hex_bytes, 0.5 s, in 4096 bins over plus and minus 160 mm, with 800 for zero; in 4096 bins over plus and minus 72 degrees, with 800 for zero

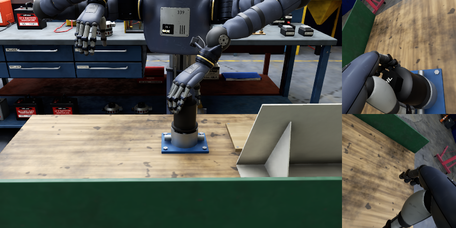R -242 262 1055, 0 100 0, -21 0 -98, 96, tips 15 -12 123, 21 106 124, 4 106 125, -13 107 122, -28 104 102. L 46 409 921, 1 100 0, 87 -1 50, 80, tips 15 1 124, 21 -94 125, 4 -94 126, -12 -95 121, -28 -95 107. Camera 551, 0 43 90, 100 -1 0

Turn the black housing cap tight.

8008008008008008000008008008008008008008008008008008008008008008007FD7DB7FF80380D3A32A4800800800800800800800800800800800800800800800
